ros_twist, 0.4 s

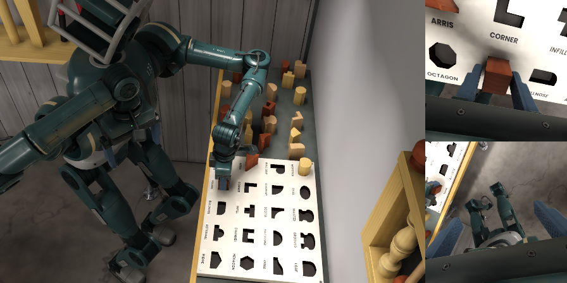R 290 -218 367, 0 0 -100, -35 -94 0, 110. L 403 23 56, 0 0 -100, 43 -90 0, 43. Base. Camera 783 -690 1124, -34 58 -74, 86 51 1

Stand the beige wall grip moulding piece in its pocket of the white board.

right_twist: {linear: {x: 0.000, y: 0.000, z: 0.000}, angular: {x: 0.00, y: 0.00, z: 0.00}}
right_gripper: {position: 0.110}
left_twist: {linear: {x: -0.003, y: 0.056, z: 0.161}, angular: {x: 0.00, y: 0.00, z: 0.00}}
left_gripper: {position: 0.043}
cmd_vel: {linear: {x: 0.000, y: 0.000}, angular: {z: 0.000}}
